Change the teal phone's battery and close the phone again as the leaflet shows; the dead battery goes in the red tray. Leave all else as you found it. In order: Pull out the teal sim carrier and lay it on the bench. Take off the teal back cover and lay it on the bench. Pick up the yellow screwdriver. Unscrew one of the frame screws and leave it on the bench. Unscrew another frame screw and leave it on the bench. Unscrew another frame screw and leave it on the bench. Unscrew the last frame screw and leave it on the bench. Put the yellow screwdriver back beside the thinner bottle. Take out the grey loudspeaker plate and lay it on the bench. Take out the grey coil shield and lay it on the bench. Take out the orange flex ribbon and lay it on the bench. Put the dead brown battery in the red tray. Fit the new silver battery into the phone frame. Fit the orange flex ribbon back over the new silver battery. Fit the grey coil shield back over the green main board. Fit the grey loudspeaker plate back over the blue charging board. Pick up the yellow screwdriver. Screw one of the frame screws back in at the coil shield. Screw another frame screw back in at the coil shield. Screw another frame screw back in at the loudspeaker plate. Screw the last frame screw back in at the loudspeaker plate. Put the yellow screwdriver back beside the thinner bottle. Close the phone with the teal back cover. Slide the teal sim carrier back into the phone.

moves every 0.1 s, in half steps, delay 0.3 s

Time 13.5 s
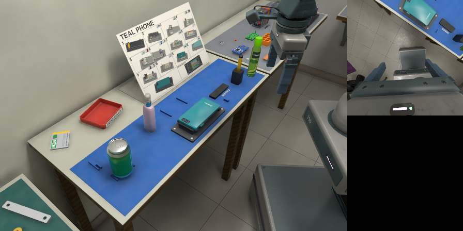C541 R569599396500600500505500600110e653521414

hold
R500494500
R500480500e500482500
R500464500e500464500
R500452500e500454500
R500450500e502456500
R500452500e500456500
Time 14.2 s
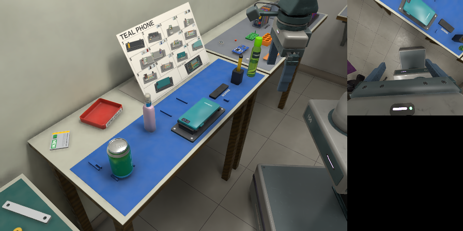C541 R569595396499600500505500600110e653518414

R500464500e498456500
R500482500e498470500
hold
hold
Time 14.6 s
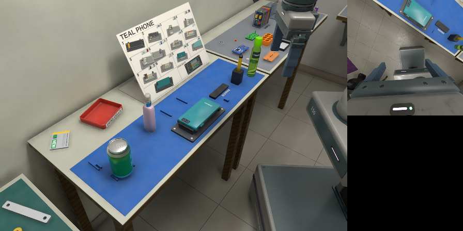C541 R569585395499600500505500600110e653509415

hold
hold
hold
B500500506
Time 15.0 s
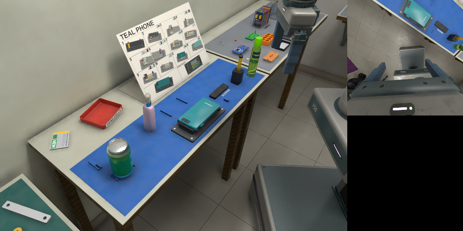C541 R569585395500600500505500600110e653507415

B500500516
B500500531
B500500544
B500500555
R502500498 B500500564
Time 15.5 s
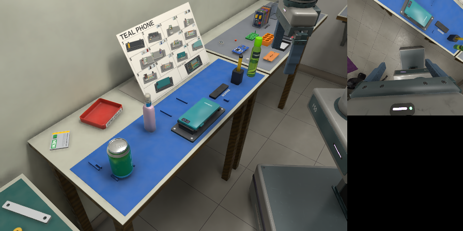C541 R569585393500600500503500600110e653507414

B500500571
B500500577
B500500581
B500500583
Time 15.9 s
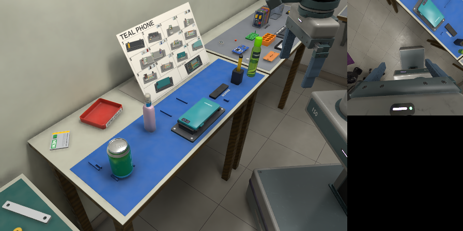C541 R574585377500600500487500599110e653507411

B500500583
B500500579
B500500574
B500500566
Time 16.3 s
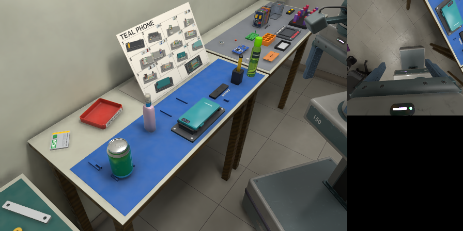C541 R585585356500600500465500594110e655507407

B500500557
B500500546
B500500534
R497500501 B500500521
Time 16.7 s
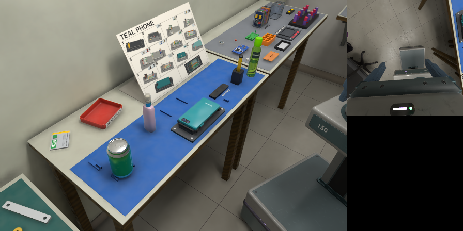C541 R599585340500600500446500584110e656507404

hold
B505500503
B513500504
B523500509
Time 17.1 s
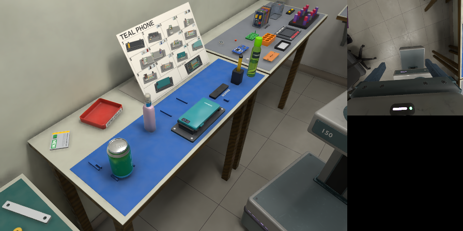C541 R605585334500600500439500579110e657507403

B532500513
B540501518
B548501521
B555501524
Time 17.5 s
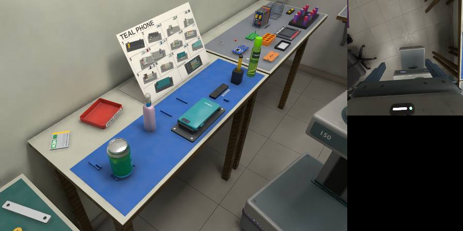C541 R602585329500600500438500578110e651507398

B561501524
B565502528
B569502530
B572502530
